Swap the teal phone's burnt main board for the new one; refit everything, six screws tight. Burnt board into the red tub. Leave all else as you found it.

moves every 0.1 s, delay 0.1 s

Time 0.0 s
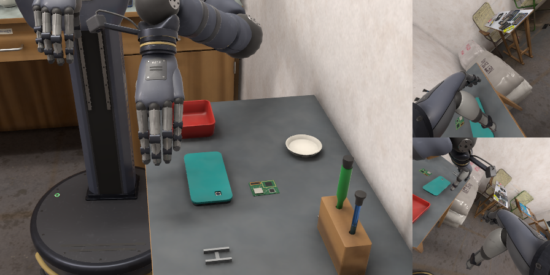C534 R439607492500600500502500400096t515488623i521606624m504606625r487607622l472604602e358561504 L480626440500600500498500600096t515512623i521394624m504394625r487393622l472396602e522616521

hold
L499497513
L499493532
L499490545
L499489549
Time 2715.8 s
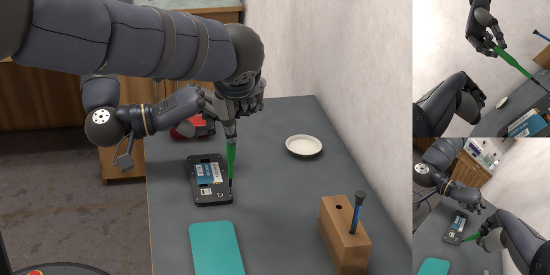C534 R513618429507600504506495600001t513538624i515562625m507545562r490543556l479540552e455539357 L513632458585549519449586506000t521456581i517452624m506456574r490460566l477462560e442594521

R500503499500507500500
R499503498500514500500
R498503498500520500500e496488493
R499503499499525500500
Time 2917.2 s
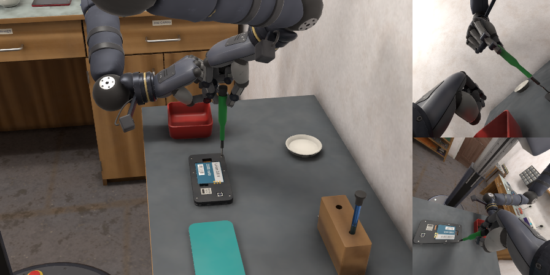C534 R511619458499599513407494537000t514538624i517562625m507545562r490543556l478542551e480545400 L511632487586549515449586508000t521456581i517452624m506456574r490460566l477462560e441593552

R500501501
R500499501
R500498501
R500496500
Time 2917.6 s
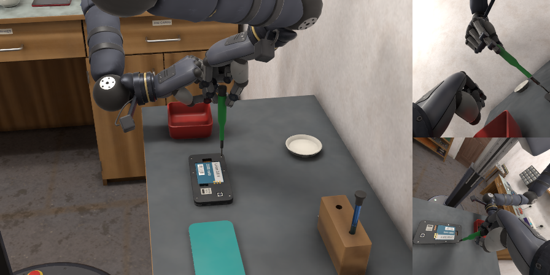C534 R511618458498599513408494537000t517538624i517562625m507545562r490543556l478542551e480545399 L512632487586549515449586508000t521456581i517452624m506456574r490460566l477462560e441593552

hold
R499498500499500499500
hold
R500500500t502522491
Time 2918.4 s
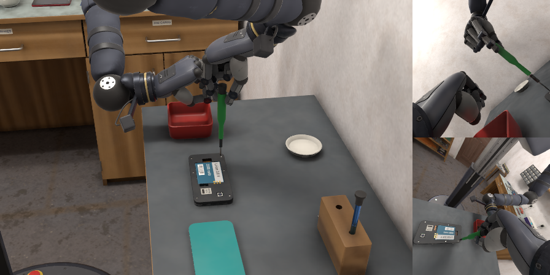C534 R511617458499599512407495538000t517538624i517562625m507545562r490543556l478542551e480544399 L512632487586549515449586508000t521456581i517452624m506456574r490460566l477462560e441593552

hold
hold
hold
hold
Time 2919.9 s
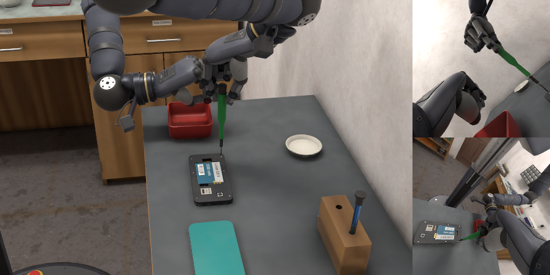C534 R511617458499599512407495537001t515538624i517562625m507545562r490543556l478542551e480544399 L512632487586549515449586508000t521456581i517452624m506456574r490460566l477462560e441593552

hold
R500501500
hold
hold
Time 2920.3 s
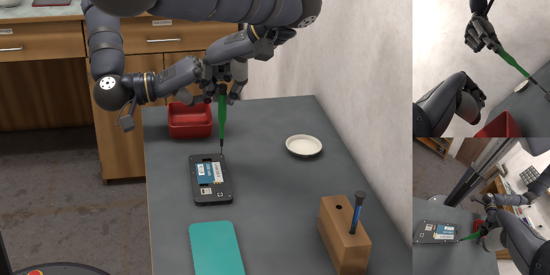C534 R511618458499599514407494537001t515538624i517562625m507545562r490543556l478542551e480545399 L512632487586549515449586508000t521456581i517452624m506456574r490460566l477462560e441593552

hold
R499499500499500499500
R499499500498500499500
hold
hold
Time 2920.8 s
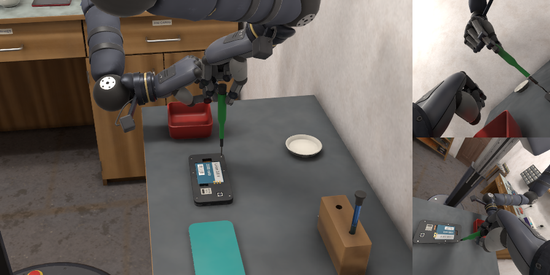C534 R511618458500599513407495538001t515538624i517562625m507545562r490543556l478542551e480544398 L512632487586549515449586508000t521456581i517452624m506456574r490460566l477462560e441593552

R500500500
hold
Rt501521491
hold
hold
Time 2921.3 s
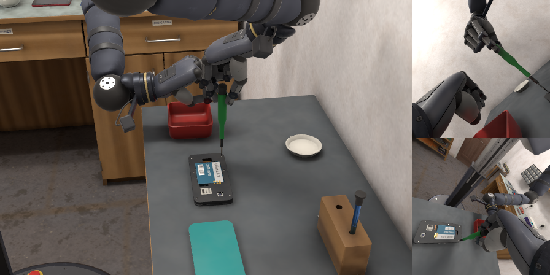C534 R511618458500599512407496538001t515538624i517562625m507545562r490543556l478542551e480544398 L512632487586549515449586508000t521456581i517452624m506456574r490460566l477462560e441593552

hold
R500501500
hold
hold
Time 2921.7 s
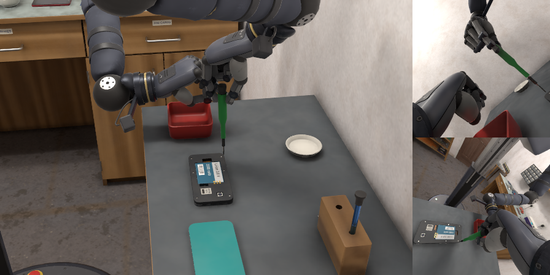C534 R511618458500599512407496538000t513538624i517562625m507545562r490543556l478542551e480545399 L512632487586549515449586508000t521456581i517452624m506456574r490460566l477462560e441593552

hold
R500499500500500502500
R500498500499500504500
Rt505521492
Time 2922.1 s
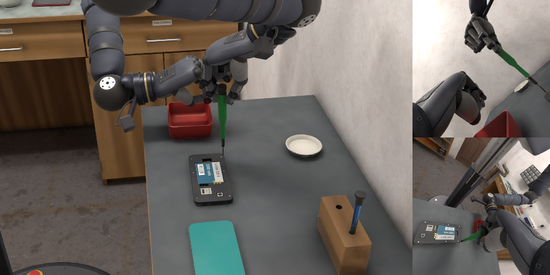C534 R511618458498599512408494538000t513538624i517562625m507545562r490543556l478542551e480545399 L512632487586549515449586508000t521456581i517452624m506456574r490460566l477462560e441593552

R500500501
R500501500
hold
hold
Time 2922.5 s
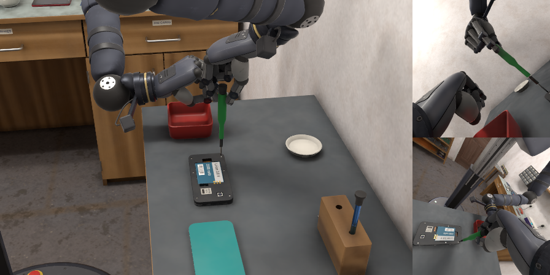C534 R511618458497599511408493538000t514538624i517562625m507545562r490543556l478542551e481545401 L512632487586549515449586508000t521456581i517452624m506456574r490460566l477462560e441593552

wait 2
R501501501
hold
R500500500
hold
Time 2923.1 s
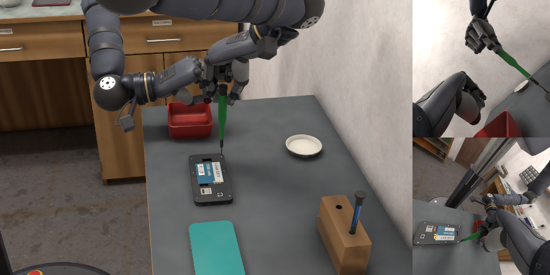C534 R511618458497599511408493538000t514538624i517562625m507545562r490543556l478542551e481545401 L512632487586549515449586508000t521456581i517452624m506456574r490460566l477462560e441593552

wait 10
R500501500
R500502499t505522491e502499502
R500502500e501498501
R500501500
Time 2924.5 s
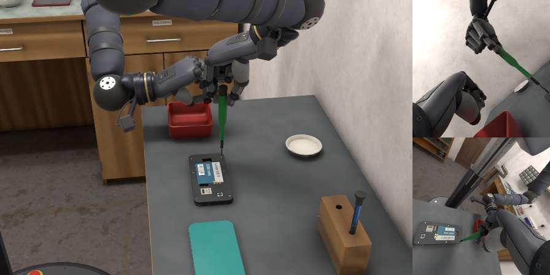C534 R511618458497599511408492538000t514538624i517562625m507545562r490543556l478542551e481545401 L512632487586549515449586508000t521456581i517452624m506456574r490460566l477462560e441593552

hold
hold
R500500499
R500498499
hold
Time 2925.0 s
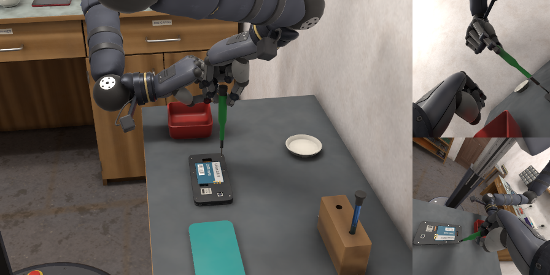C534 R511618458497599511408493538000t514538624i517562625m507545562r490543556l478542551e481544401 L512632487586549515449586508000t521456581i517452624m506456574r490460566l477462560e441593552

hold
hold
R500500501
hold
hold
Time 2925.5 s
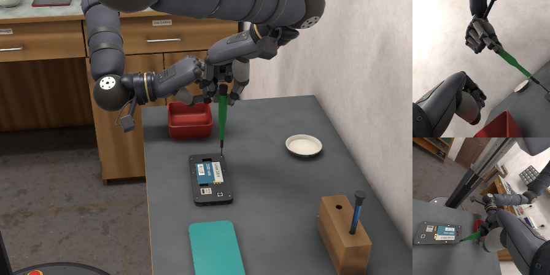C534 R511618458497599511408493538000t514538624i517562625m507545562r490543556l478542551e481544401 L512632487586549515449586508000t521456581i517452624m506456574r490460566l477462560e441593552

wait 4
R500501500
R500502500
hold
hold
R499500500
R500498500
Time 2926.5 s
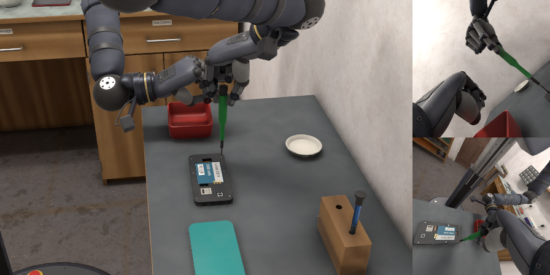C534 R511618458497599511408493538000t514538624i517562625m507545562r490543556l478542551e481545401 L512632487586549515449586508000t521456581i517452624m506456574r490460566l477462560e441593552

Rt506522491
R500499500
hold
hold
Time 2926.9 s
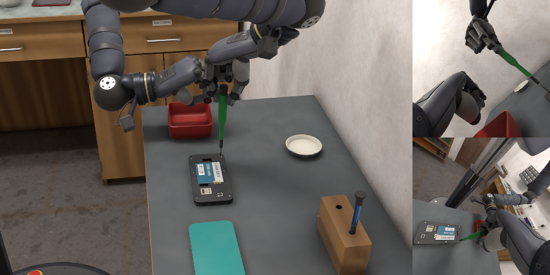C534 R511618458497599511408493538001t516538624i517562625m507545562r490543556l478542551e481544401 L512632487586549515449586508000t521456581i517452624m506456574r490460566l477462560e441593552

hold
hold
R500499500t502522491
hold
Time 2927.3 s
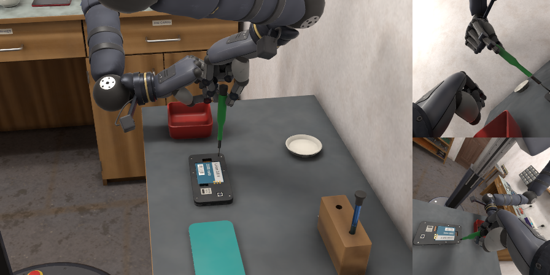C534 R511618458497599511408493538001t517538624i517562625m507545562r490543556l478542551e481544401 L512632487586549515449586508000t521456581i517452624m506456574r490460566l477462560e441593552

hold
hold
R499500499501500497500
R498499499502500495500
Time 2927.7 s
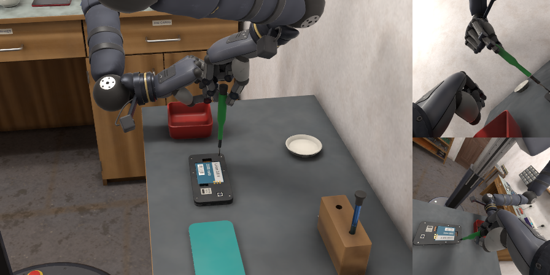C534 R511618458497599511408493538001t516538624i517562625m507545562r490543556l478542551e481544401 L512632487586549515449586508000t521456581i517452624m506456574r490460566l477462560e441593552

R498499499
hold
R499500501500500499500
R500500501
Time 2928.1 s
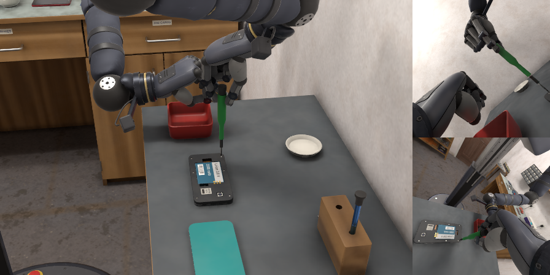C534 R511618457501599513407496538001t516538624i517562625m507545562r490543556l478542551e480544398 L512632487586549515449586508000t521456581i517452624m506456574r490460566l477462560e441593552

R500500500500500500500
hold
hold
Rt501522491
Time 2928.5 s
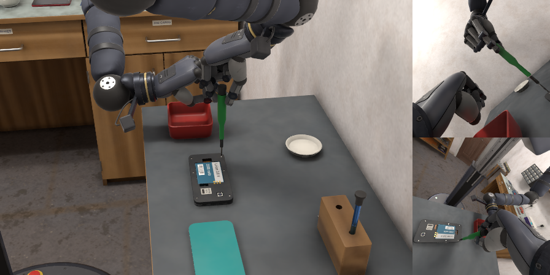C534 R511618458502599513407497538001t516538624i517562625m507545562r490543556l478542551e480544397 L512632487586549515449586508000t521456581i517452624m506456574r490460566l477462560e441593552

R499501500
hold
hold
hold
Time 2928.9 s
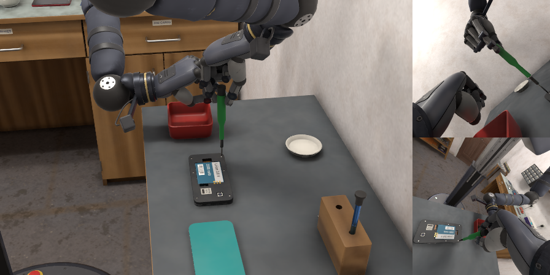C534 R511618458502599513407497538000t515538624i517562625m507545562r490543556l478542551e480544397 L512632487586549515449586508000t521456581i517452624m506456574r490460566l477462560e441593552

hold
R499500499
hold
hold
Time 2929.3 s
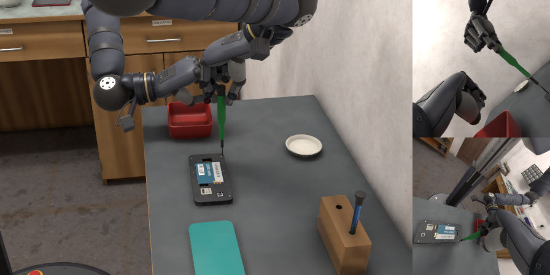C534 R511618458502599513407497538000t514538624i517562625m507545562r490543556l478542551e480544397 L512632487586549515449586508000t521456581i517452624m506456574r490460566l477462560e441593552

hold
hold
R500499500
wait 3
R501499501499500501500
R502499502499500502500
R501499502499500502500
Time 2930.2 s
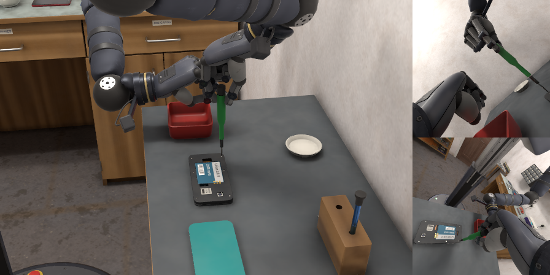C534 R511618458501599512407496538000t514538624i517562625m507545562r490543556l478542551e480544397 L512632487586549515449586508000t521456581i517452624m506456574r490460566l477462560e441593552

R500500501
hold
hold
R500500499
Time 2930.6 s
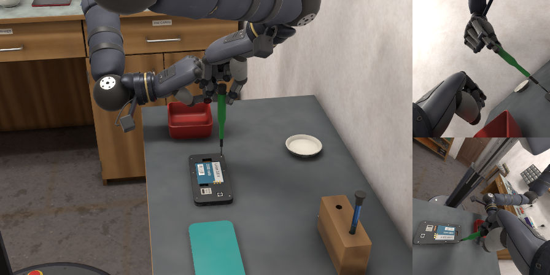C534 R511618458499599512407495538000t514538624i517562625m507545562r490543556l478542551e480544399 L512632487586549515449586508000t521456581i517452624m506456574r490460566l477462560e441593552

hold
hold
R500501500
hold
hold
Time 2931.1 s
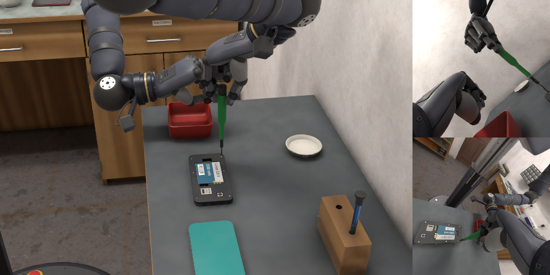C534 R511618458499599512408495538000t514538624i517562625m507545562r490543556l478542551e480544399 L512632487586549515449586508000t521456581i517452624m506456574r490460566l477462560e441593552

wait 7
R500501500
R499502500
R499502501
hold
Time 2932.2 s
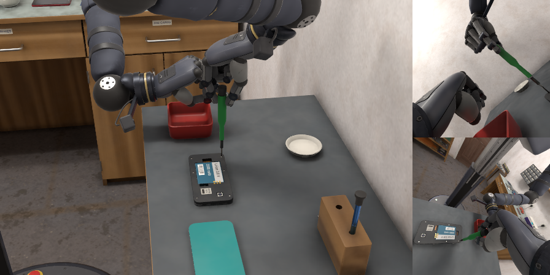C534 R511618458499599512407495538000t514538624i517562625m507545562r490543556l478542551e480545399 L512632487586549515449586508000t521456581i517452624m506456574r490460566l477462560e441593552

hold
hold
R500500499
R500498499
R500498500
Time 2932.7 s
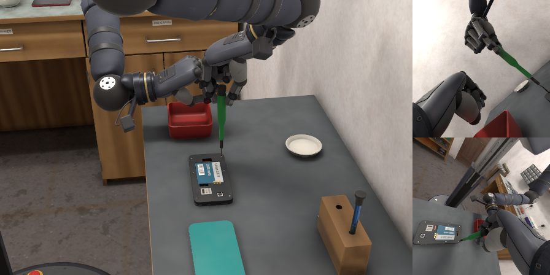C534 R511618458499599512407495538000t514538624i517562625m507545562r490543556l478542551e480545399 L512632487586549515449586508000t521456581i517452624m506456574r490460566l477462560e441593552

R500499501t504521491
R499500501
hold
hold
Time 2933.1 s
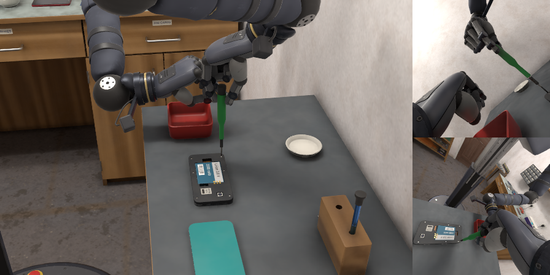C534 R511618458499599512407495538000t514538624i517562625m507545562r490543556l478542551e480545399 L512632487586549515449586508000t521456581i517452624m506456574r490460566l477462560e441593552

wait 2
R501500499
hold
R500500500
hold
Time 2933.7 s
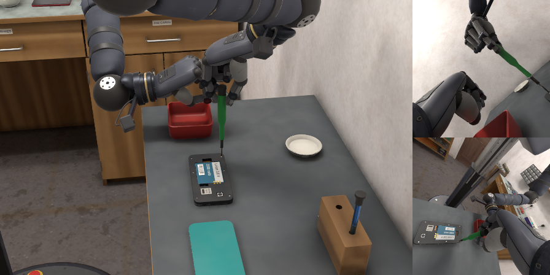C534 R511618458499599512407495538000t514538624i517562625m507545562r490543556l478542551e480545399 L512632487586549515449586508000t521456581i517452624m506456574r490460566l477462560e441593552

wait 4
R499501500
R499502500
hold
R500501500
hold
hold
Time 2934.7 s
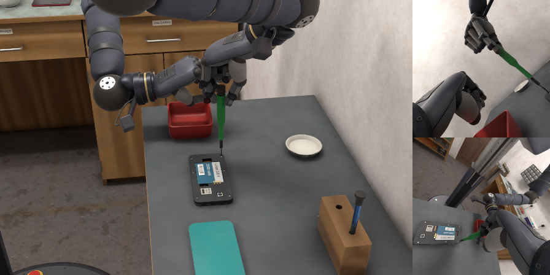C534 R511618458499599512407495538000t514538624i517562625m507545562r490543556l478542551e480545399 L512632487586549515449586508000t521456581i517452624m506456574r490460566l477462560e441593552

R500502500
hold
R500503500
R501503500500499500500
R501503500500494500500
R500503500500489500500e504497513
R500503501500486500500
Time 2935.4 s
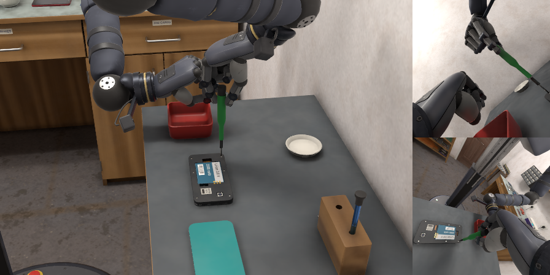C534 R511618458499599512406495534000t514538624i517562625m507545562r490543556l478542551e481545401 L511632487586549515449586508000t521456581i517452624m506456574r490460566l477462560e441593552

R501503501499487500500
R500503500499491500500
hold
hold
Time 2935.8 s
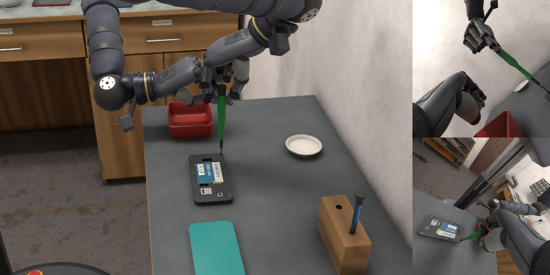C534 R511618458497599511402495518000t515538624i516562625m507545562r490543556l478542551e482544406 L512632487586549515449586508000t521456581i517452624m506456574r490460566l477462560e441593552

hold
R500503500500494500500
R500503501500488500500
R500503501500486500500
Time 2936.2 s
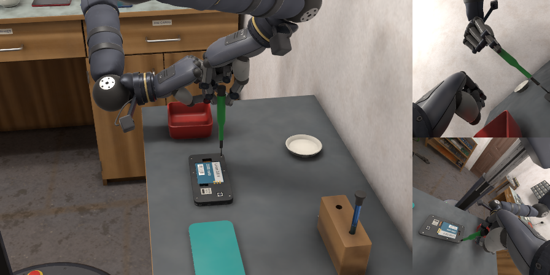C534 R511618458496599511401495512000t515538624i516562625m507545562r490543556l478542551e483544409 L512632487586549515449586508000t521456581i517452624m506456574r490460566l477462560e441593552

R500503501500487500500
R500503500500492500500
hold
R500503499500499500500
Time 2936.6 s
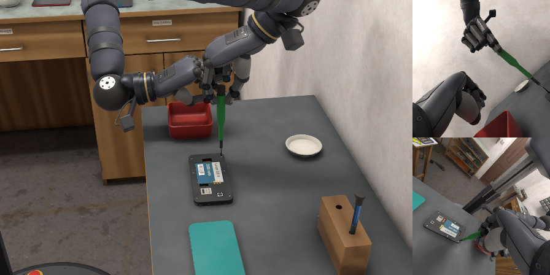C534 R511618459495599511400495498000t516538624i516562625m507545562r490543556l478542551e483544412 L512632487586549515449586508000t521456581i517452624m506456574r490460566l477462560e441593552

R500503500
hold
R500502500
R500501500
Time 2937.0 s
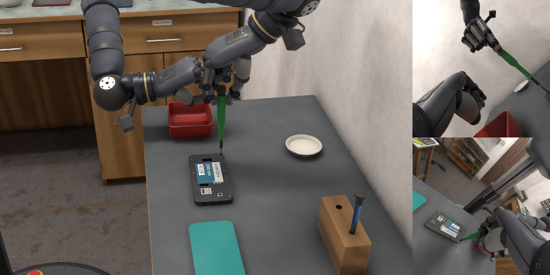C534 R511618458494599511400495497000t516538624i516562625m507545562r490543556l478542551e483544412 L512632487586549515449586508000t521456581i517452624m506456574r490460566l477462560e441593552

R500500499
R499499499
R499497500
R500496501t501521492
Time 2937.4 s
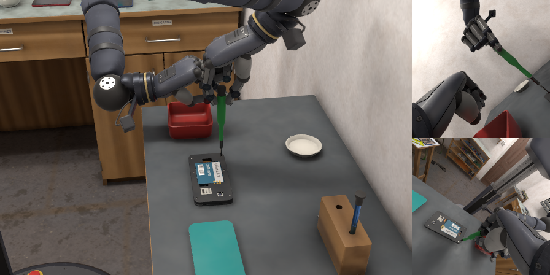C534 R511618458494599511400495497000t516538624i516562625m507545562r490543556l478542551e483543411 L512632487586549515449586508000t521456581i517452624m506456574r490460566l477462560e441593552

R501497500
R501499500500500501500
hold
R500501500
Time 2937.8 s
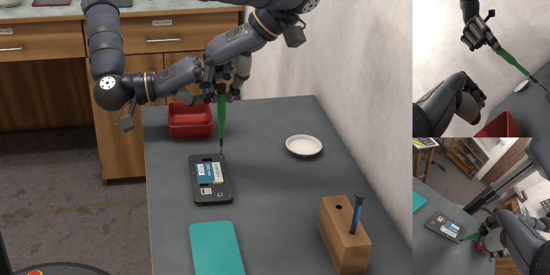C534 R511617458494599511400494497000t514538624i517562625m507545562r490543556l478542551e483543412 L512632487586549515449586508000t521456581i517452624m506456574r490460566l477462560e441593552

hold
R500501500
hold
hold
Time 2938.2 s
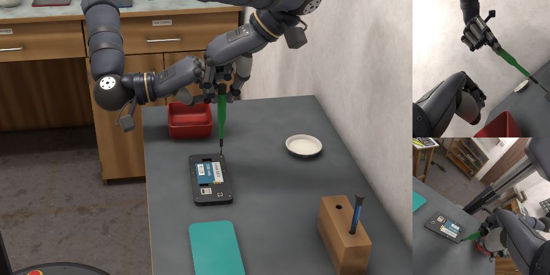C534 R511618458494599511400494497000t514538624i517562625m507545562r490543556l478542551e483543412 L512632487586549515449586508000t521456581i517452624m506456574r490460566l477462560e441593552

hold
hold
R500501499
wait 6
R500502500
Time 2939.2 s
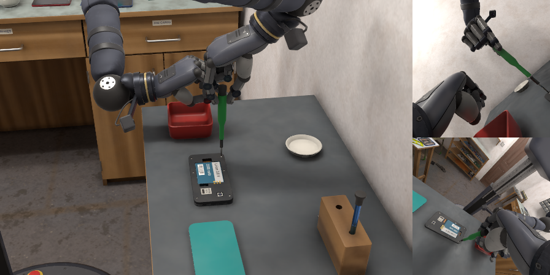C534 R511618458494599511400494497000t514538624i517562625m507545562r490543556l478542551e483543412 L512632487586549515449586508000t521456581i517452624m506456574r490460566l477462560e441593552

R500503500
hold
Rt504521492
hold
hold
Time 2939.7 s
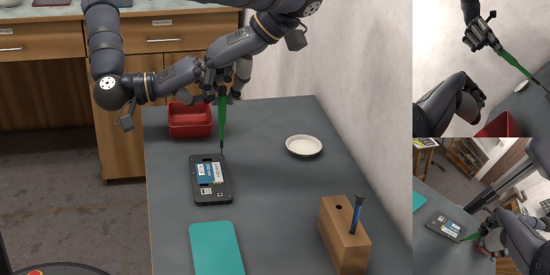C534 R511618458494599511400494497000t514538624i517562625m507545562r490543556l478542551e483544413 L512632487586549515449586508000t521456581i517452624m506456574r490460566l477462560e441593552

R499500500
R499498500
hold
hold
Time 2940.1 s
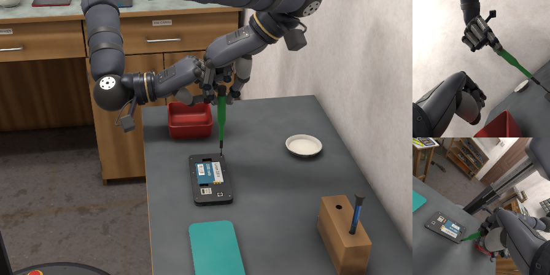C534 R511618458494599511400494497000t514538624i517562625m507545562r490543556l478542551e483544412 L512632487586549515449586508000t521456581i517452624m506456574r490460566l477462560e441593552

hold
R500500500
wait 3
R500500501
hold
R500500500
hold
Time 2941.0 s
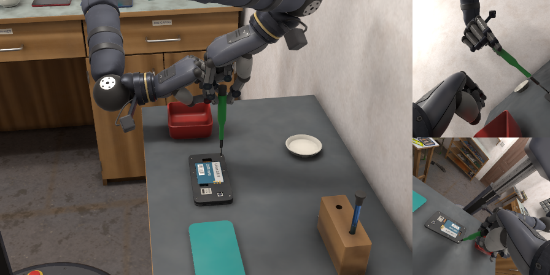C534 R511618458494599511400494497000t514538624i517562625m507545562r490543556l478542551e483544412 L512632487586549515449586508000t521456581i517452624m506456574r490460566l477462560e441593552

hold
Rt505521491
hold
hold
R500501500
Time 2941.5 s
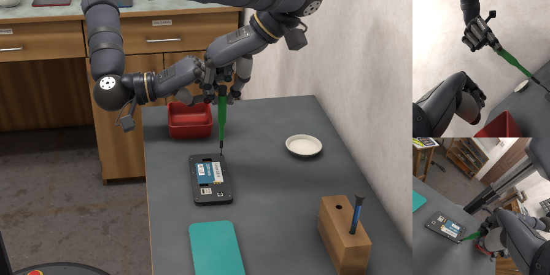C534 R511618458494599511400494497000t515538624i517562625m507545562r490543556l478542551e483544412 L512632487586549515449586508000t521456581i517452624m506456574r490460566l477462560e441593552

R500502500
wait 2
R500500500
R500499500
R500499501
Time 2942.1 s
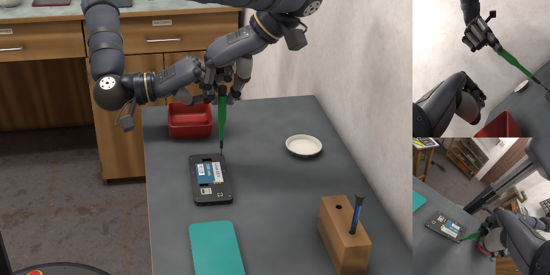C534 R511618458494599511400494497000t515538624i517562625m507545562r490543556l478542551e483544413 L512632487586549515449586508000t521456581i517452624m506456574r490460566l477462560e441593552

hold
R500499501
hold
hold
hold
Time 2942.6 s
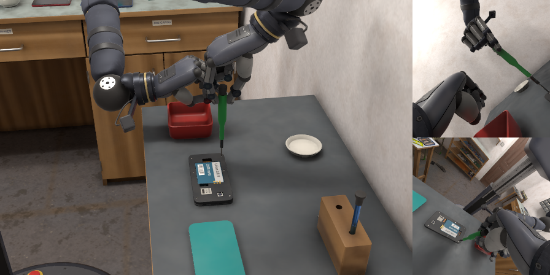C534 R511618458494599511400494497000t515538624i517562625m507545562r490543556l478542551e483544413 L512632487586549515449586508000t521456581i517452624m506456574r490460566l477462560e441593552

hold
hold
hold
Rt503521492
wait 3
R499501501
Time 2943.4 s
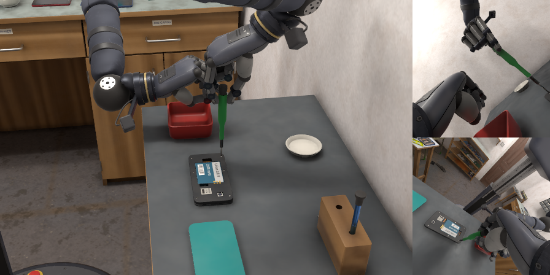C534 R511618458494599511400494497001t515538624i517562625m507545562r490543556l478542551e483544413 L512632487586549515449586508000t521456581i517452624m506456574r490460566l477462560e441593552

hold
R500500500
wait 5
R500499500
hold
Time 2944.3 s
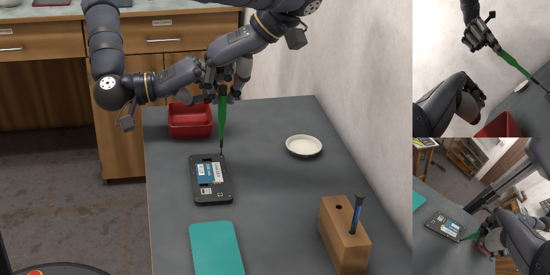C534 R511618458494599511400494497001t515538624i517562625m507545562r490543556l478542551e483544413 L512632487586549515449586508000t521456581i517452624m506456574r490460566l477462560e441593552

hold
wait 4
R500502500
R500503499
R500502500
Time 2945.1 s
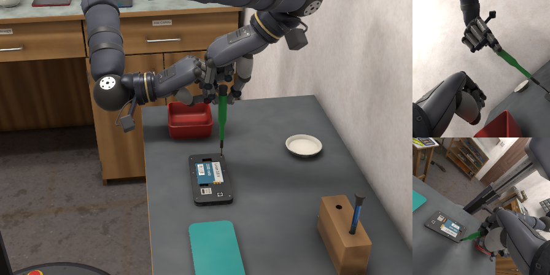C534 R511618458494599511400494497000t515538624i517562625m507545562r490543556l478542551e483544413 L512632487586549515449586508000t521456581i517452624m506456574r490460566l477462560e441593552

hold
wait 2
R501503499
R502504499500500501500
R502505499
